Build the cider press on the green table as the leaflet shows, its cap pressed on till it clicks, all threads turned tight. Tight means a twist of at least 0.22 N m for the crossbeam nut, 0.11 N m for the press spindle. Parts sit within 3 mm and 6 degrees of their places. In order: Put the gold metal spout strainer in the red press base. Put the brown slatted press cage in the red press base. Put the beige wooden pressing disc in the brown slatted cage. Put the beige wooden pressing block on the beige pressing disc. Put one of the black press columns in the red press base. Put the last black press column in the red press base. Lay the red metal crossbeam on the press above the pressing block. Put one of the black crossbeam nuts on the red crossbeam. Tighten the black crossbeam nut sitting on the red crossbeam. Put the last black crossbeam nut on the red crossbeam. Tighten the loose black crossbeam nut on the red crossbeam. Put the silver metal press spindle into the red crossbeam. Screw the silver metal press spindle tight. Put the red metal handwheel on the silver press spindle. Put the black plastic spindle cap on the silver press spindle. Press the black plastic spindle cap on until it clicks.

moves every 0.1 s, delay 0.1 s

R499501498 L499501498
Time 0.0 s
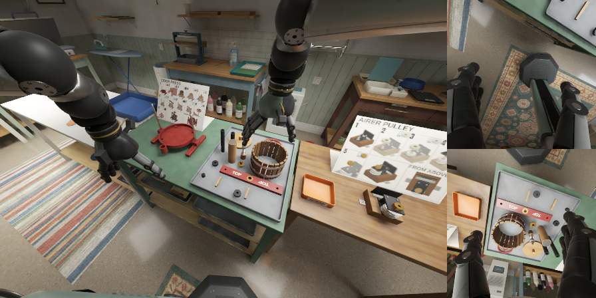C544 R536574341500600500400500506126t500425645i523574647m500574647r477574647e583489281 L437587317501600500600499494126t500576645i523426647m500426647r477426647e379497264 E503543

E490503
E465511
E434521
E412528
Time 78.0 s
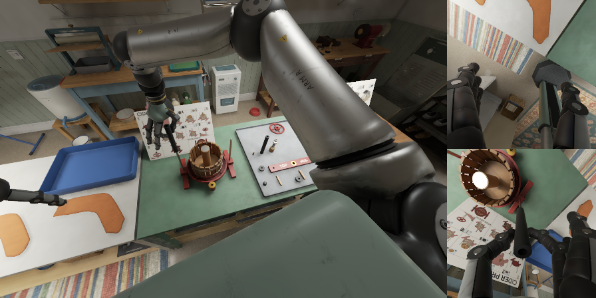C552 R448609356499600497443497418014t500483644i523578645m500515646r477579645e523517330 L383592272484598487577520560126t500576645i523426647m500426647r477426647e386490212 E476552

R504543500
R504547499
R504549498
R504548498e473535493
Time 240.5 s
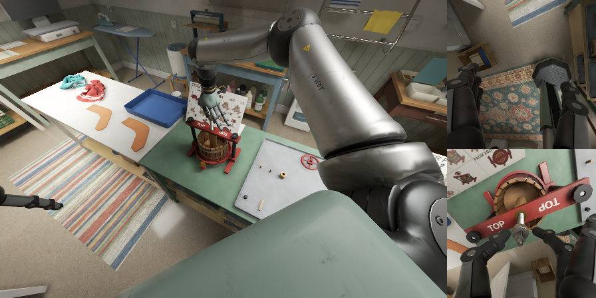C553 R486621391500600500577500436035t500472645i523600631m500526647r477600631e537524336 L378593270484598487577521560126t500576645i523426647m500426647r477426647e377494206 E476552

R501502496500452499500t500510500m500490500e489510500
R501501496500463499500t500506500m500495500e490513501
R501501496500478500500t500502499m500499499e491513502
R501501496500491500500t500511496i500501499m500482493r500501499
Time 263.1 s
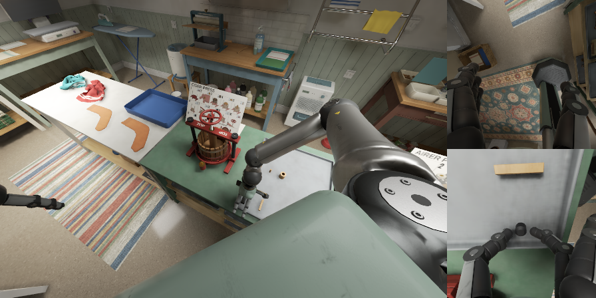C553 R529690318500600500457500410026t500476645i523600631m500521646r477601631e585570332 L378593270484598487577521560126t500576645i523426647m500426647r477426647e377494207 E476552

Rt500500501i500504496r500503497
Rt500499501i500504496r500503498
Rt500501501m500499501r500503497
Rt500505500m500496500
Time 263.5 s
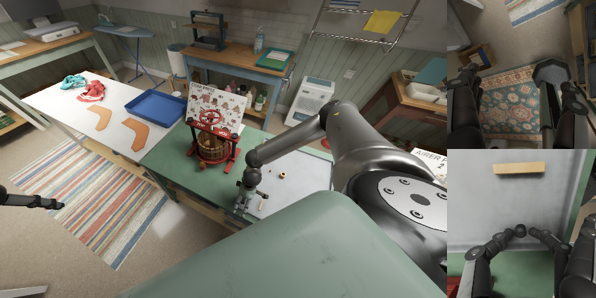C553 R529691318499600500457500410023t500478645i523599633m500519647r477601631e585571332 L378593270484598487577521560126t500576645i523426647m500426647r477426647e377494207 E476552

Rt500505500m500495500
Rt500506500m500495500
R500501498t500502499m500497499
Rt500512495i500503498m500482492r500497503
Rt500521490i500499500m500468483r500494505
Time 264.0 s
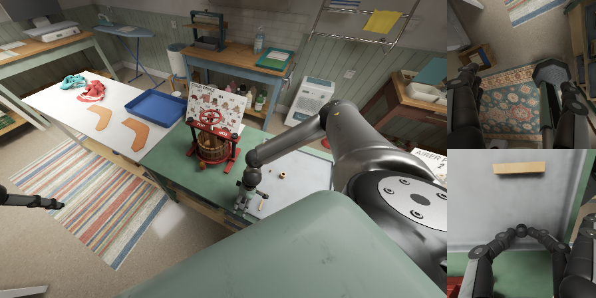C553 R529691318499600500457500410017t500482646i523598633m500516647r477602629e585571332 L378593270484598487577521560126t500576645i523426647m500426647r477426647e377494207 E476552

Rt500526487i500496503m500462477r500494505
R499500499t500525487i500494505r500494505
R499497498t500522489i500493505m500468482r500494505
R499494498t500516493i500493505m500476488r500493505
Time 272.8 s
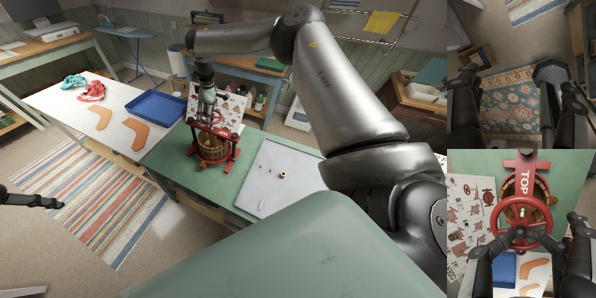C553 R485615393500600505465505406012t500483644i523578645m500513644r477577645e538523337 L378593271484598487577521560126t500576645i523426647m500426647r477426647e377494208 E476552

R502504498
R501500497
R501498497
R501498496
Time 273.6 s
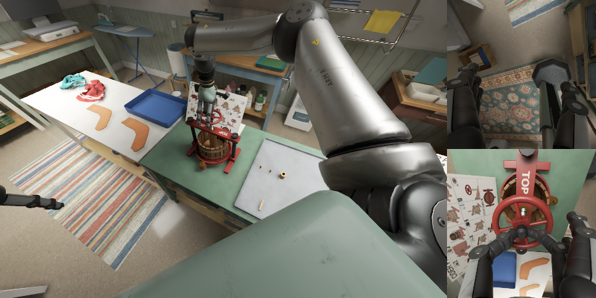C553 R486613392501600505465505406012t500485644i523578645m500514646r477577645e539522336 L378593270484598487577521560126t500576645i523426647m500426647r477426647e377494206 E476552

R501506497
R501510497
R501512497
R501515497
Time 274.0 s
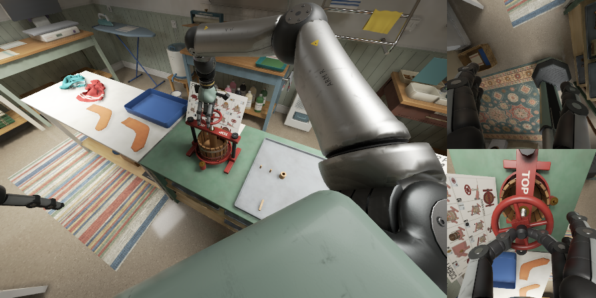C553 R485614392500600505465505406011t500484644i523578645m500513644r477577645e539523337 L378593270484598487577521560126t500576645i523426647m500426647r477426647e377494207 E476552

R501515498t500525488m500464479
Rt500526487m500466481
hold
hold
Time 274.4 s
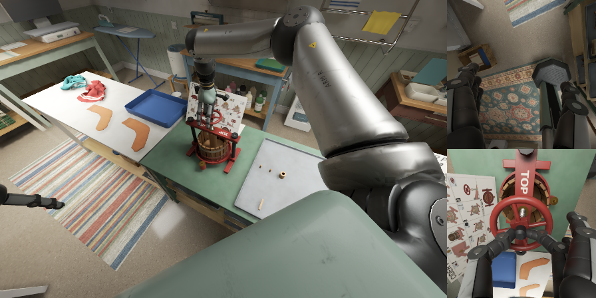C553 R485615393500600505465505406011t500483644i523578645m500512643r477577645e538524338 L378593271484598487577521560126t500576645i523426647m500426647r477426647e377494209 E476552

R502509498
R502505498
R502501498
R501498497
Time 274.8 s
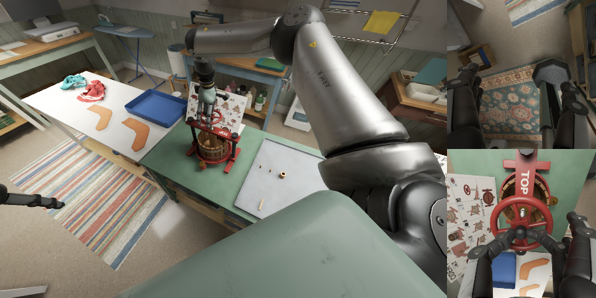C553 R485614393501600505465505406012t500483644i523578645m500513644r477577645e538523337 L378593271484598487577521560126t500576645i523426647m500426647r477426647e377494208 E476552

R501498497
hold
R501499496t500524488m500463477
Rt500523488m500462476
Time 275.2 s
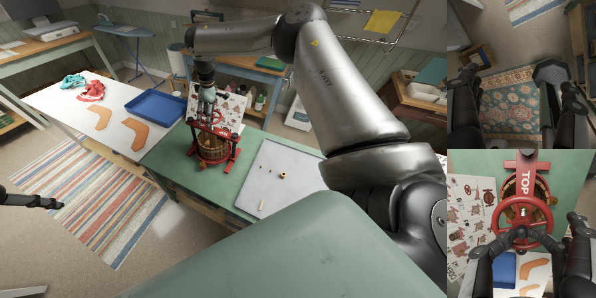C553 R486614392501600505465505406012t500485644i523578645m500514645r477577645e539522336 L378593270484598487577521560126t500576645i523426647m500426647r477426647e377494206 E476552

hold
hold
R501502496t500518492m500470484
Rt500506498m500489496
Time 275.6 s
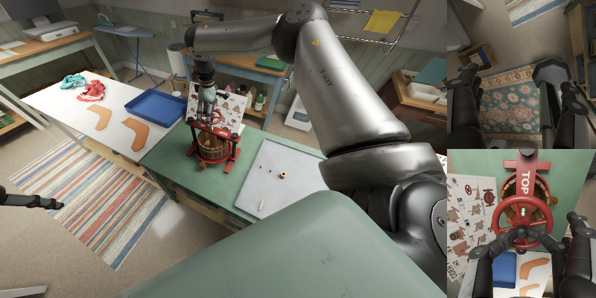C553 R486613392501600505465505406012t500485644i523578645m500514645r477577645e539522336 L378593270484598487577521560126t500576645i523426647m500426647r477426647e377494206 E476552

R501502497t500499500m500500501
Rm500501500
hold
Rt500499500m500500499
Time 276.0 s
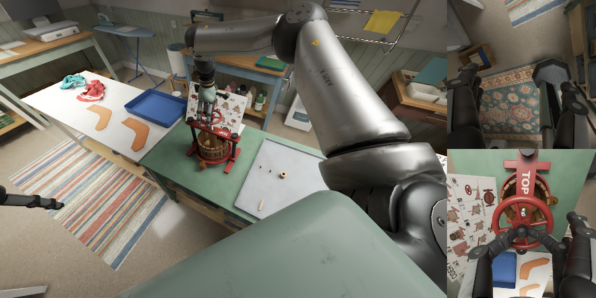C553 R486614392501600505465505406016t500483644i523578645m500517647r477577645e539522336 L378593270484598487577521560126t500576645i523426647m500426647r477426647e377494206 E476552

R500502496t500497499m500501499
Rt500496499m500502499
Rt500498500
Ri500503499m500501500r500503499
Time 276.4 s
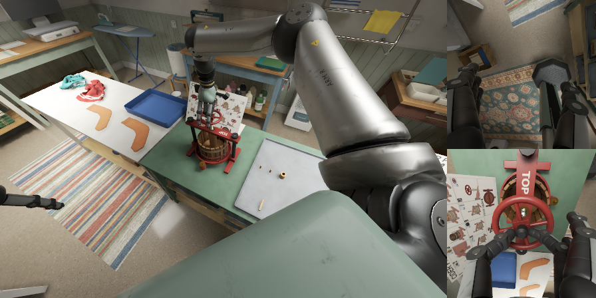C553 R486614392501600505465505406020t500480644i523578645m500518645r477577645e539523336 L378593270484598487577521560126t500576645i523426647m500426647r477426647e377494206 E476552

R501501496t500498501i500513493m500502501r500513493
R502499495497500500500t500498501i500515491r500514492
R503497495495500500500t500498501i500514492m500502501r500514492
R502498495496501500500i500513491r500512492
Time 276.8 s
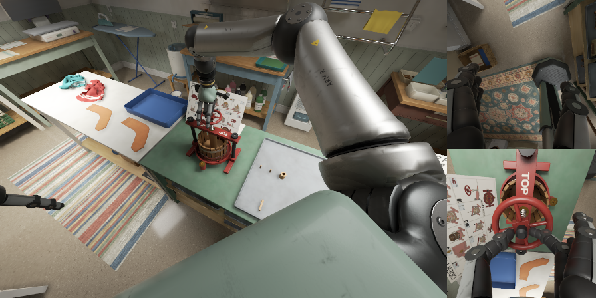C553 R486613392501600504465504406023t500479644i523588640m500520646r477587640e538523336 L378593270484598487577521560126t500576645i523426647m500426647r477426647e377494206 E476552

Rt500498500i500510492r500510492
Rr500507494
Rt500501500i500503497m500499500r500505496
Rt500504499i500503497m500495499r500502499
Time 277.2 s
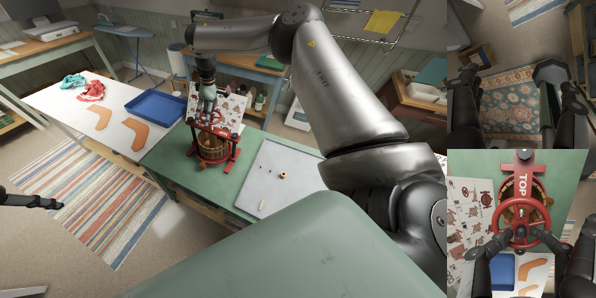C553 R486613392500600500465500406026t500477645i523599632m500521646r477600631e537523336 L378593270484598487577521560126t500576645i523426647m500426647r477426647e377494206 E476552

Rt500501500i500504496m500499500r500501499
Rt500503500m500497500
Rt500504501m500496501
Rt500504500
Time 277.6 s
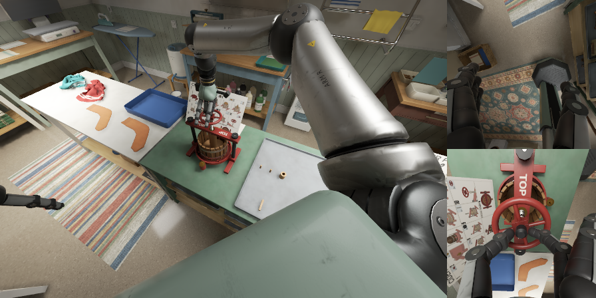C553 R486613392501600500465500406019t500480645i523598633m500517646r477602629e537523336 L378593270484598487577521560126t500576645i523426647m500426647r477426647e377494206 E476552

Rt500505500m500495500
Rt500505498i500504497m500491497r500499501
Rt500515494i500501499m500476489r500495504
Rt500524488i500498502m500464478r500494505
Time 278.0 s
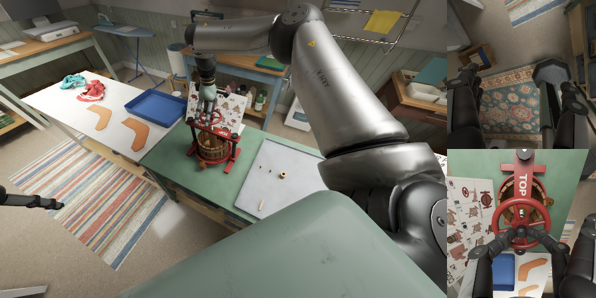C553 R486613392501600500465500406014t500483645i523600632m500515647r477601630e537523336 L378593270484598487577521560126t500576645i523426647m500426647r477426647e377494206 E476552

Rt500525487i500494505m500462476r500494505
Rt500526486i500494505m500462476r500494505
Rt500526487i500494505r500494505
Rt500525487i500494504r500493505
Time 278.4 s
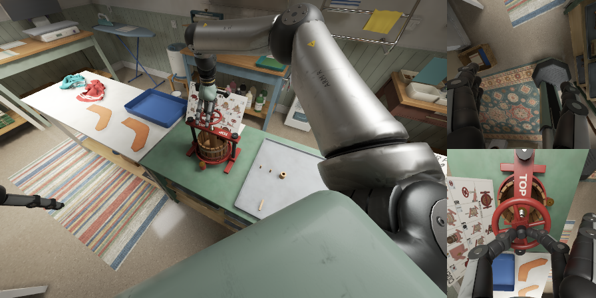C553 R486613392501600500465500406012t500484644i523594636m500514646r477595635e537523336 L378593270484598487577521560126t500576645i523426647m500426647r477426647e377494206 E476552

Rr500493504
R501500496i500497502r500494504
R501496496i500495503r500493504
R501492495
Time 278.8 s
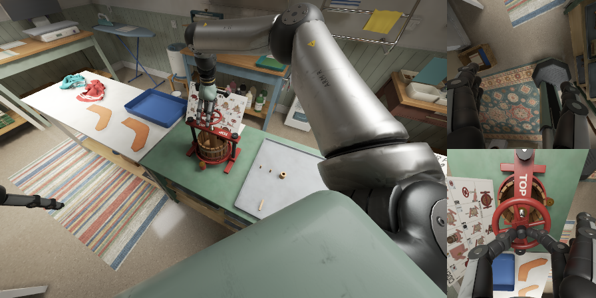C553 R486612392501600500465500406012t500484644i523589640m500514646r477587641e537523336 L378593270484598487577521560126t500576645i523426647m500426647r477426647e377494206 E476552

R501494495
R501499495499500500500i500497501r500497501
R501502496
Ri500497501r500497501
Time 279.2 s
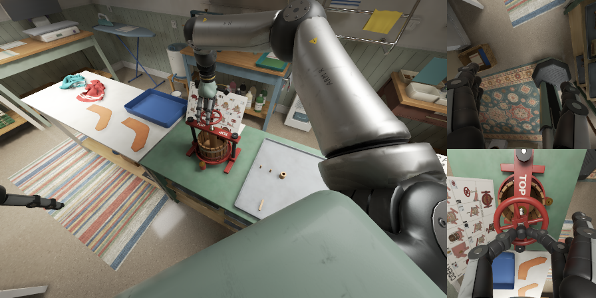C553 R486610392500600500465500406012t500484644i523584643m500514646r477581644e537521335 L378593270484598487577521560126t500576645i523426647m500426647r477426647e377494206 E476552

Ri500496502r500497501
R501503495i500495502r500497501
R502503495
R502503495
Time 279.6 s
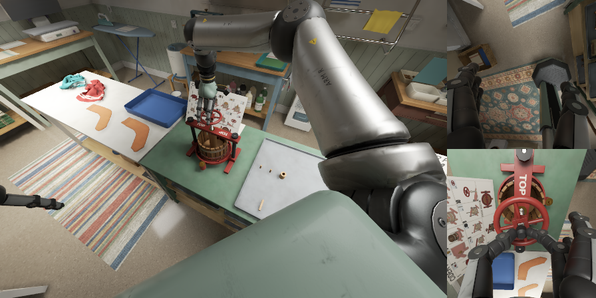C553 R486610392500600500465500406012t500484644i523579645m500514646r477578645e537521335 L378593270484598487577521560126t500576645i523426647m500426647r477426647e377494206 E476552

R501503495
R501504496
R501504496
R501505495
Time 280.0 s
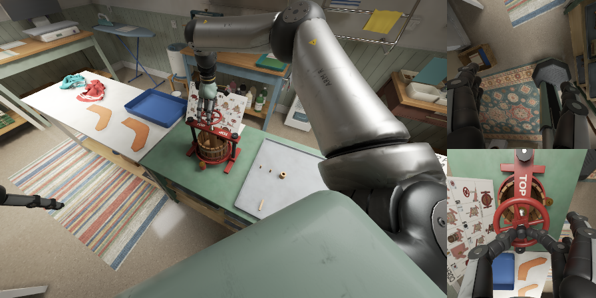C553 R486611392500600500465500406012t500484644i523577645m500514646r477578645e537522335 L378593270484598487577521560126t500576645i523426647m500426647r477426647e377494206 E476552

R501505495
hold
hold
hold
R501505496
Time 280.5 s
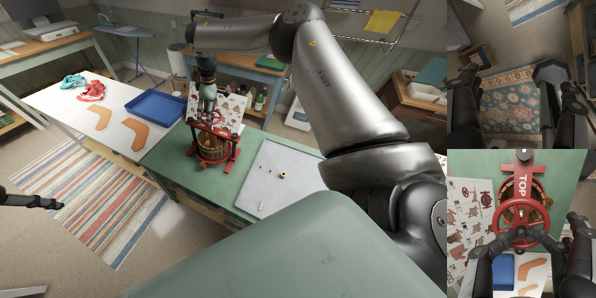C553 R486612392500600500465500406012t500484644i523577645m500514646r477578645e537522336 L378593270484598487577521560126t500576645i523426647m500426647r477426647e377494206 E476552

R501509496
R501511496
R501511496
R501511496
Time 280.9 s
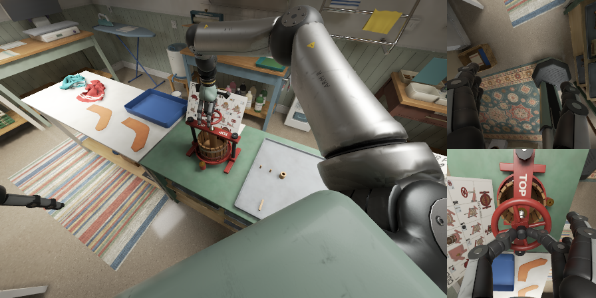C553 R486614392500600500465500406012t500484644i523577645m500514646r477578645e537524336 L378593270484598487577521560126t500576645i523426647m500426647r477426647e377494207 E476552

hold
hold
R501504496
R501498496
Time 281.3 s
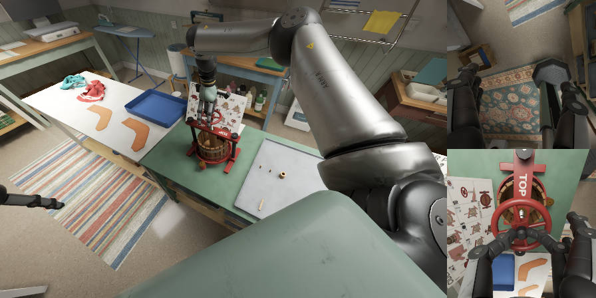C553 R486614392500600500465500406012t500484644i523577645m500514646r477578645e537524337 L378593270484598487577521560126t500576645i523426647m500426647r477426647e377494208 E476552

R501498496
hold
hold
Rt500519492m500470484
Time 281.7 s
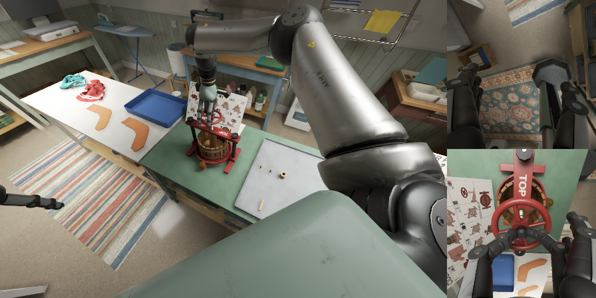C553 R486613391500600499465499406012t500484644i523577645m500514646r477578645e537523336 L378593270484598487577521560126t500576645i523426647m500426647r477426647e377494206 E476552

Rt500507498m500489496
Rt500500499m500500501
Rt500500499m500501500
Rt500500499
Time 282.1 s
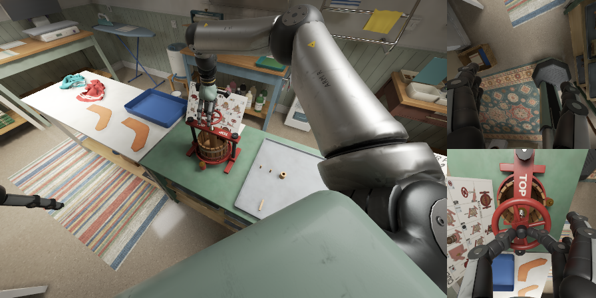C553 R486613392500600500465500406016t500482645i523577645m500516647r477578645e537523336 L378593270484598487577521560126t500576645i523426647m500426647r477426647e377494206 E476552

Rt500500499m500500499
Rt500499500i500502499m500500499r500502499
hold
R501499495t500498500m500501499
R501487495t500495500i500506497m500505499r500506497
R501473495t500494501i500514492m500506500r500512494
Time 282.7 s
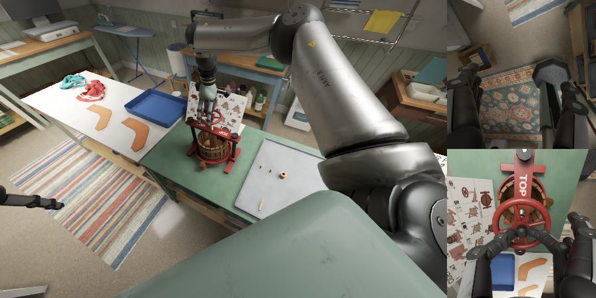C553 R486612392500600500465500406019t500481644i523579644m500518646r477579644e537523336 L378593270484598487577521560126t500576645i523426647m500426647r477426647e377494206 E476552

R501463494i500517490r500514492e483485491
R501457494i500515490r500515490e479480487
R500461494t500498500i500511492r500511492e478485487
R501471494r500508494e477494491
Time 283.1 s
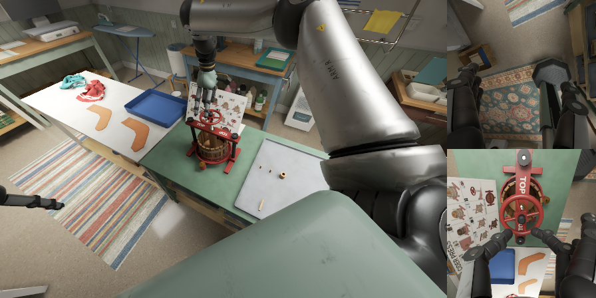C553 R486594392500600500465500406029t500476645i523597634m500523646r477595635e535510330 L378593270484598487577521560126t500576645i523426647m500426647r477426647e377494206 E476552

R501485495t500499500i500504497r500505496e481501495
hold
R502504496i500501499
Rr500501499
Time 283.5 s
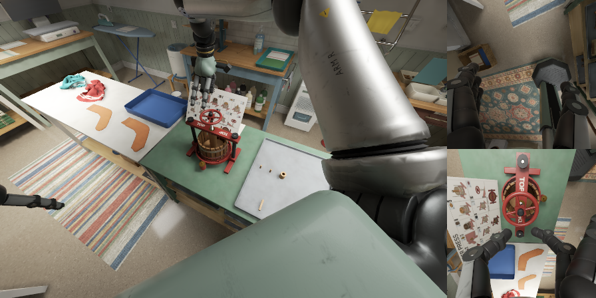C553 R486587392500600500465500406031t500475645i523602629m500523646r477601630e533508328 L378593270484598487577521560126t500576645i523426647m500426647r477426647e377494207 E476552

hold
Ri500502498
hold
hold
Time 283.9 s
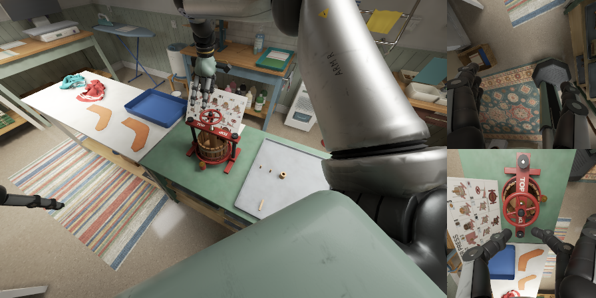C553 R486588392500600500465500406031t500475645i523601631m500523646r477602629e533508328 L378593270484598487577521560126t500576645i523426647m500426647r477426647e377494206 E476552

hold
hold
hold
hold
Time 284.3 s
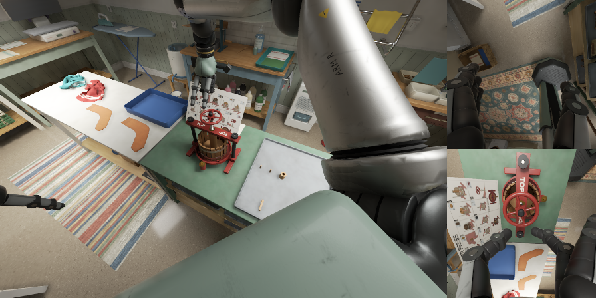C553 R486588392500600500465500406031t500475645i523601631m500523646r477602629e533508328 L378593270484598487577521560126t500576645i523426647m500426647r477426647e377494206 E476552

hold
hold
hold
hold
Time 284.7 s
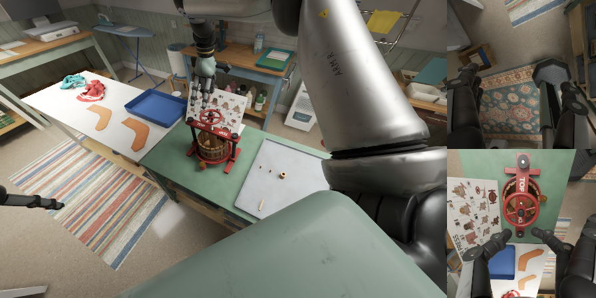C553 R486588392500600500465500406031t500475645i523601631m500523646r477602629e533508328 L378593270484598487577521560126t500576645i523426647m500426647r477426647e377494207 E476552

done
